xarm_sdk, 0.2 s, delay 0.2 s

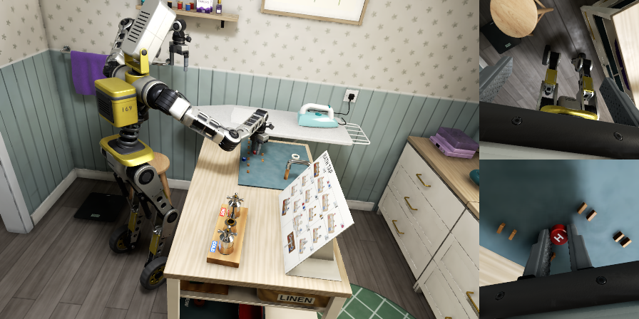R 493 -379 24, 0 0 -100, 1 -100 0, 21. L 378 143 358, 0 0 -100, 0 -100 0, 110. Base. Camera -662 -1216 852, 66 53 -53, 68 -73 11
right.set_servo_cartesian([492.5, -379.4, 24.4, -179.9, 0.2, 0.4])
right.set_gripper_position(160)
left.set_servo_cartesian([377.7, 142.9, 357.8, 180.0, 0.0, 0.0])
left.set_gripper_position(850)
base.move(0.0, 0.0, 0.0)

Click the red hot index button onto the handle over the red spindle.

right.set_servo_cartesian([455.1, -400.3, 60.6, -179.9, 0.1, -6.5])
right.set_gripper_position(81)
